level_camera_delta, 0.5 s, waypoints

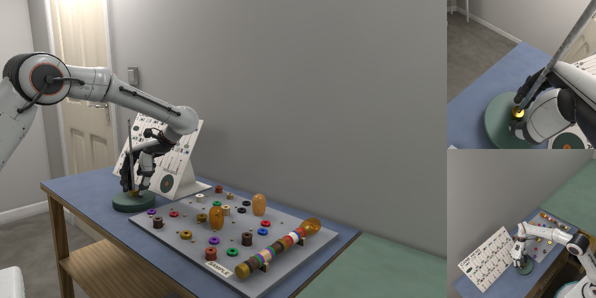R -293 375 975, -20 97 -15, -79 -7 62, 37, tips 21 37 177, 34 96 178, 9 96 177, -14 57 94, -31 55 85. Base. Camera 429, 0 24 97, 100 0 0

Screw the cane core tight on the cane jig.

R500501501497450501499t500500500i500500500m500501500r500500500l501501499 B500500500
